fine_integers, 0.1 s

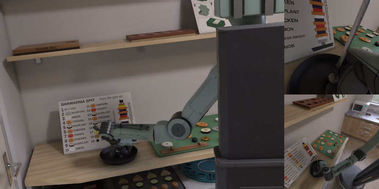R 363 573 892, 23 28 -93, 77 -64 0, 10, tips 23 36 128, 24 75 130, 8 54 76, -14 52 68. Base. Camera -1034 226 1617, 95 13 -28, 11 -99 -9
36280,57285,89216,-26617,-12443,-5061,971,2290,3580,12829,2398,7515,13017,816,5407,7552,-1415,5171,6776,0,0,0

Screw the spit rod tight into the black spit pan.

36124,57181,89188,-27833,-10287,-5103,0,2290,3780,12729,2398,7215,12917,818,5412,7548,-1419,5179,6779,-19,-2,3
